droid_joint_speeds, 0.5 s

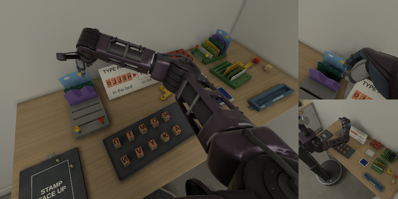R joints 73 15 -66 81 46 -70 62, 614 66 172, 2 30 -96, 100 9 5, 12, tips 12 27 105, 20 52 106, 6 52 105, -8 34 55, -18 32 50. Torso joints 719. Base. Camera 122 -25 552, 57 -22 -79, -36 -93 0

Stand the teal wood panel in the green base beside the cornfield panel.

[0.00, -0.01, 0.00, -0.01, 0.00, 0.00, 0.00, 0.85, 0.000, 0.000, 0.000, 0.000, 0.000, 0.000, 0.000, 0.000, 0.000, 0.000, 0.000, 0.000, 0.000, 0.000, 0.000, 0.000, -0.004, 0.030, 0.000]
